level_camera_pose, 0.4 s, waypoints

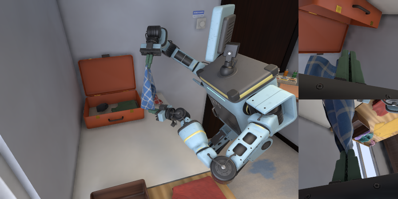R -17 296 866, -19 70 -68, 96 0 -27, 2. L -10 565 841, -78 21 59, -60 0 -80, 2. Base. Camera 773, -2 50 86, 100 3 0
R496574466481570432596500473002 L498641460422521559440500420002 B500500500

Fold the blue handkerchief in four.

R496575468482570431597500475000 L499640457425524561437499422000
